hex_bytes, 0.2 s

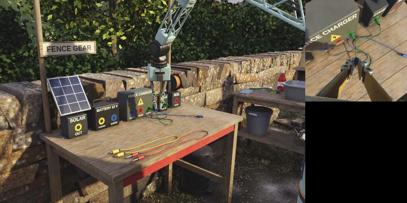R 34 407 1514, -1 98 18, 99 -1 11, 14. Base. Camera 514, 0 25 97, 100 -1 0

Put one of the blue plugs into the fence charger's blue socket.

76468180788B8004EBFFF800800800
